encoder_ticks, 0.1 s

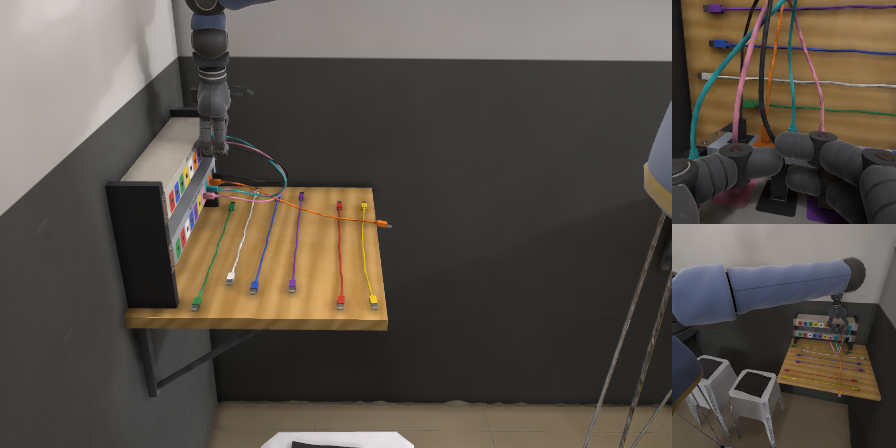R joints 90 53 -108 61 -73 -1 10, 873 -710 1059, 5 -16 -99, 2 99 -16, 0, tips 0 -13 159, 15 2 159, -15 12 162. Torso joints 930. Base. Camera 593 594 1557, 0 -88 -47, -100 0 1
3075,2648,820,2740,1215,2035,2162,0,0,-13,159,15,2,159,-15,12,162,930,0,0,2048

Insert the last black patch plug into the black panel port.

3071,2643,824,2726,1228,2041,2149,0,0,6,146,15,-10,151,-15,-7,150,930,0,0,2048
